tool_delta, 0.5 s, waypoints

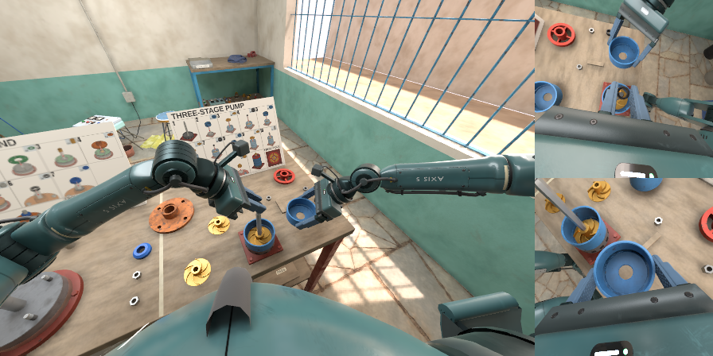R 104 450 329, -62 77 10, 16 0 99, 91. L -22 341 272, 60 77 23, 35 0 -94, 21. Base. Camera 530, 0 68 73, 100 0 0

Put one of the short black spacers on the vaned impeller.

R501500499500500500491 L456500550500500500491
